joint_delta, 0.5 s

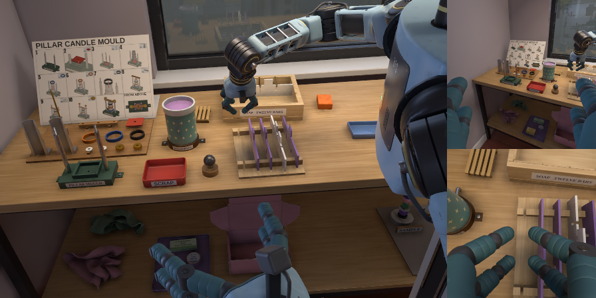R joints 69 55 -79 113 -129 105 31, 473 -304 164, 19 -46 -86, -92 -39 0, 14, tips 19 -15 131, 19 15 131, -19 15 131, -19 -15 131. L joints -28 19 67 129 124 -86 36, 316 358 348, 70 -71 -8, -72 -70 -2, 112, tips 19 66 131, 19 -66 131, -19 -66 131, -19 66 131. Torso joints 740. Base. Camera 211 628 677, 26 -78 -57, -96 -29 -5

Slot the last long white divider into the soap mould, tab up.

R499474501485504519529501i500500500m500500500r500500500 B500500500
